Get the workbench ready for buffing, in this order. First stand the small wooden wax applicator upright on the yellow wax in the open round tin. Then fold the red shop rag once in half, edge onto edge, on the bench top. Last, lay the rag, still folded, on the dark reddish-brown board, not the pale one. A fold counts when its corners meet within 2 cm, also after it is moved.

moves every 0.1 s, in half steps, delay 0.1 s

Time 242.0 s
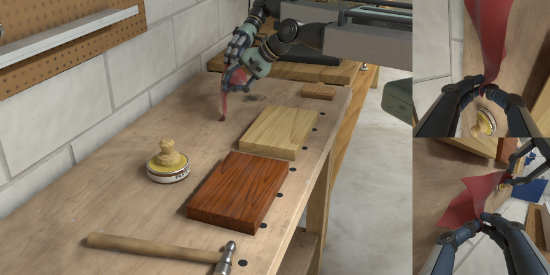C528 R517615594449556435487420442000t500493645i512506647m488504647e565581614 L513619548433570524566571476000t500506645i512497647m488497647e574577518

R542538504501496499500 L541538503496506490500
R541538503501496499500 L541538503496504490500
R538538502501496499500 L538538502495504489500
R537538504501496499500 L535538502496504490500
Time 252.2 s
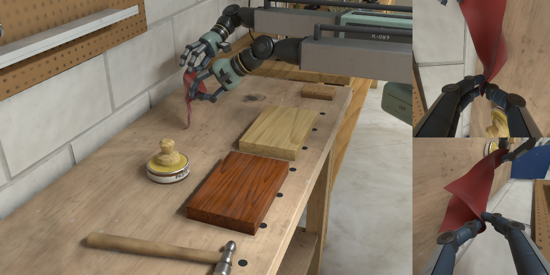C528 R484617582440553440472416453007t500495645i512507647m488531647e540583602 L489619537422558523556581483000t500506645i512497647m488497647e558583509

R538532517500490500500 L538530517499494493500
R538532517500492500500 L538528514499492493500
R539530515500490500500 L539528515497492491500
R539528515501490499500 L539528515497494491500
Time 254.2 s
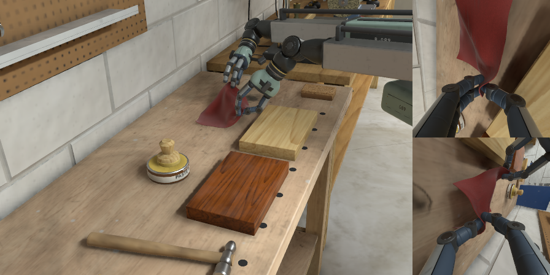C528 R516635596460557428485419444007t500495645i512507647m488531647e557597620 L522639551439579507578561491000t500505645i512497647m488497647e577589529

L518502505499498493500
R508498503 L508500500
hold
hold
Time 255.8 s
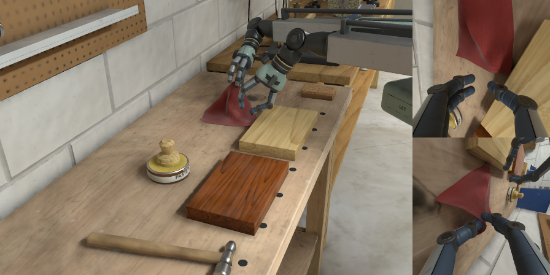C528 R519635597462558428485419443007t500495645i512507647m488531647e558597622 L528634551441581506580559491021t500520645i512482646m488482646e581584529

L522458457503490497500
L493462432506478494500
L463466408509468492500
L441472388512460489500
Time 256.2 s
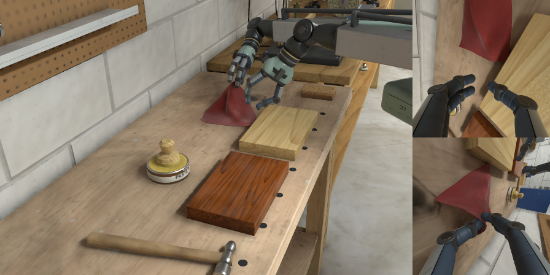C528 R519635597462558428485419443007t500495645i512507647m488531647e558597622 L528628541443582502582557501021t500520645i512482646m488482646e581578522

L434470381512458489500
L437472378513456490500
L441470377513456490500
L447470374513454490500
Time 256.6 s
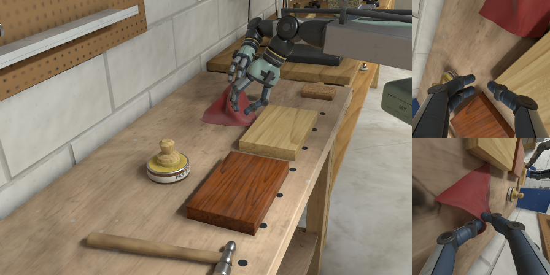C528 R519635597462558428485419443007t500495645i512507647m488531647e558597622 L517623520449586495582550527021t500520645i512482646m488482646e569572508

L451468373513454490500
L458468372513454490500
L462468370513456490500
L467468369513456490500
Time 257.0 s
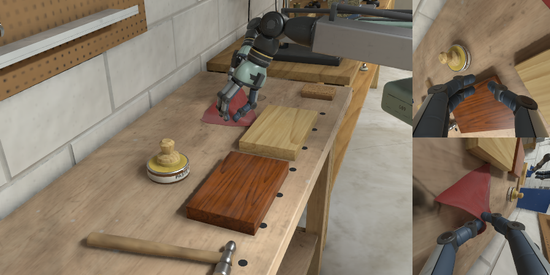C528 R519635597462558428485419443007t500495645i512507647m488531647e558597622 L510618498457589489574542552021t500520645i512482646m488482646e559566493

L471468368512456492500
L477466368512456492500
L482466368512456492500
L487464367513454493500
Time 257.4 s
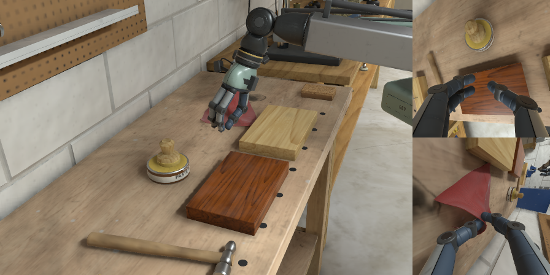C528 R519635597462558428485419443007t500495645i512507647m488531647e558597622 L505613475465592485559534573021t500520645i512482646m488482646e550560476

L491464368513454493500
L495464367513454493500
L501462367513456493500
L506462367513456493500
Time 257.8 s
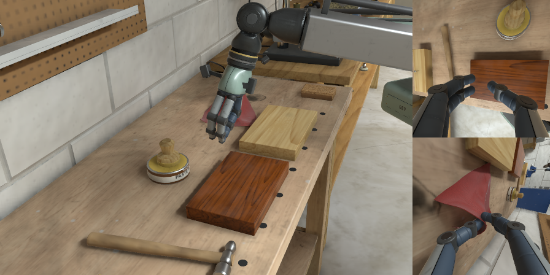C528 R519635597462558428485419443007t500495645i512507647m488531647e558597622 L504607452473595485538525589021t500520645i512482646m488482646e545553457

L512462367513456493500
L515460367513454493500
L519460369512454492500
L526460371512454492500
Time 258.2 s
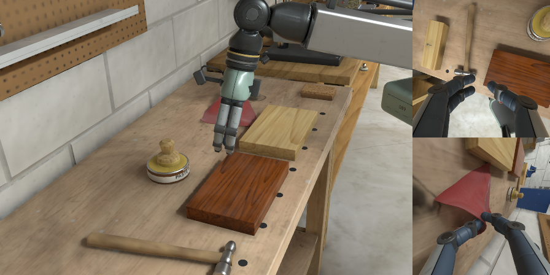C528 R519635597462558428485419443007t500495645i512507647m488531647e558597622 L507600429481597486513517598021t500520645i512482646m488482646e543547437

L530458372513456493500
L536458372511456495500
L539456372511456495500
L544456375511454495500
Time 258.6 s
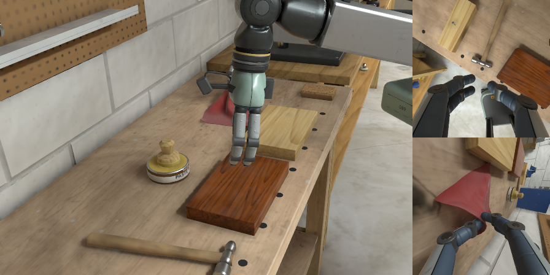C528 R519635597462558428485419443007t500495645i512507647m488531647e558597622 L513593407488599489487509599021t500520645i512482646m488482646e544540417

L549456377513454493500
L554454380513454493500
L558452381513456493500
L562452386511456495500
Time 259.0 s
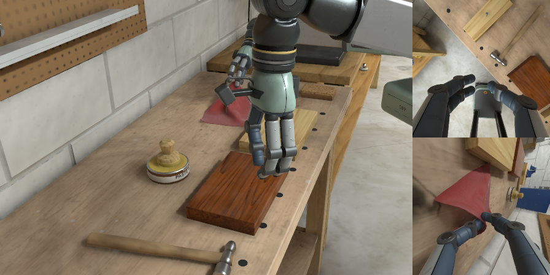C528 R519635597462558428485419443007t500495645i512507647m488531647e558597622 L522585387494600495460503592021t500520645i512482646m488482646e548533396

L564454390511456495500
L558460410510462496500
L546468429507472496500
L528480460504484496500
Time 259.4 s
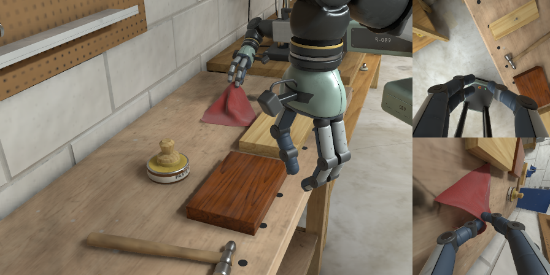C528 R519635597462558428485419443007t500495645i512507647m488531647e558597622 L532578370497600500440498580021t500520645i512482646m488482646e555526379

hold
L503498494
L501500499500500500500
R501498499
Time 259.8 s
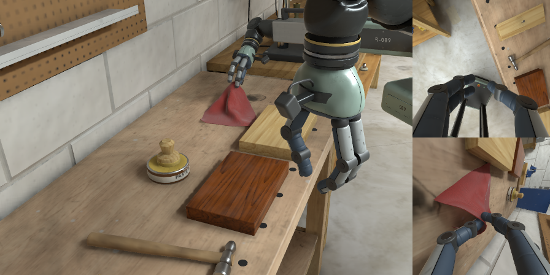C528 R519635597462558428485419443007t500495645i512507647m488531647e558597622 L533577368498600501438498578021t500520645i512482646m488482646e556525377

R500498500t500498501i500499500m500495500
R500498506506498497500
R497496514513498496500
R497496520518498496500m500495500
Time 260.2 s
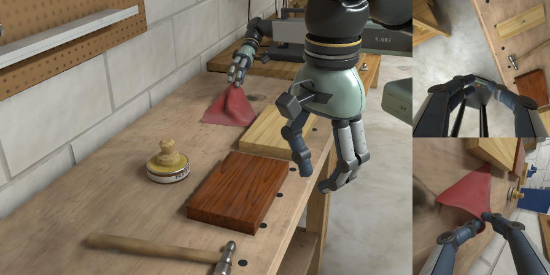C528 R518635598463560429485421441006t500494646i512508647m488527646e557595622 L534577368498600501438498578021t500520645i512482646m488482646e556525377

R495496524523498495500m500495500
R495496524523498495500m500495500
R494496525523498492500m500495500
R494494525523500492500m500495500
